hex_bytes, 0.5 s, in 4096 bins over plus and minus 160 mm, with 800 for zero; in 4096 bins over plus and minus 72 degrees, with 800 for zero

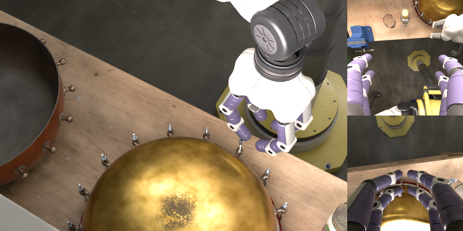R 153 985 521, 0 100 0, 79 0 -61, 13, tips 30 -20 234, 29 19 234, -29 19 234, -29 -21 235. L 416 702 488, 0 100 0, -81 0 58, 202, tips 29 117 235, 29 -117 235, -29 -117 235, -29 117 235. Camera 1101, -3 87 49, 100 3 0

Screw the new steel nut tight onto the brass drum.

7936A2804800800800EEB8008008008008008008008008008007EE802805804800800800800000800800800800800800800800800800800800
